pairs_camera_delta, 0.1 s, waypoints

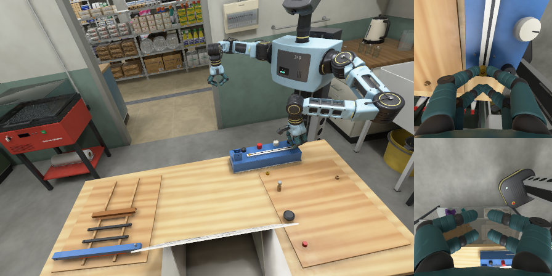R 73 -326 1316, 14 79 59, 99 -17 -1, 13, tips 19 -15 109, 19 14 109, -19 15 109, -19 -15 109. L 430 26 1001, 30 74 61, -22 -57 79, 8, tips 19 12 130, 19 -12 131, -19 -5 130, -19 5 130. Base. Camera 770, -14 -79 -60

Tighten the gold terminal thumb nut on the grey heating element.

R: position x=+1 y=+0 z=-1 rotation rx=+0.0 ry=-0.1 rz=+0.1 grip=-1 thumb thumb_x=+0 thumb_y=+1 thumb_z=+0 index index_x=+0 index_y=+0 index_z=+0 middle middle_x=+0 middle_y=-1 middle_z=+0 ring ring_x=+0 ring_y=+0 ring_z=+0 | L: position x=+2 y=+1 z=-2 rotation rx=+0.6 ry=+3.2 rz=+2.4 grip=-8 thumb thumb_x=+0 thumb_y=-22 thumb_z=-11 index index_x=+0 index_y=+34 index_z=-23 middle middle_x=+0 middle_y=+30 middle_z=-22 ring ring_x=+0 ring_y=-31 ring_z=-23 | base forward=-1 left=+1 turn_left=+0.0
